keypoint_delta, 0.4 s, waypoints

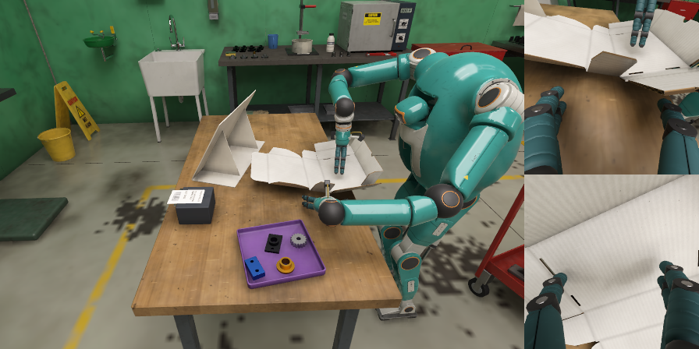R 319 642 1096, 7 100 -1, -32 1 -95, 126, tips 0 -74 146, 12 75 147, -12 74 147. L 213 663 856, 13 49 86, 99 -5 -12, 126, tips 0 75 145, 12 -74 147, -12 -74 147. Base. Camera 1495, -1 54 84, 100 2 0

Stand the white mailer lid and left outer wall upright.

R509486503554490478481505515t500499499i500501500m500501500 L493503500500500499500501499t500501499i500501500m500500500 B500500500
